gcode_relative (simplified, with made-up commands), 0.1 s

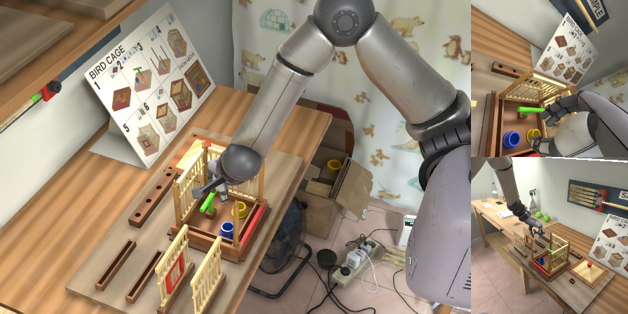R 476 -190 199, -1 -2 -100, 54 -84 1, 24, tips 13 21 104, 20 58 105, 5 58 105, -8 33 55. Base. Camera 278 583 1019, 15 -73 -67, -98 -21 0

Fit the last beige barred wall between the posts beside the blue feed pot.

G91 G1 X-0.4 Y11.8 Z-0.9 A0.1 B0.1 C3.9 S24.3
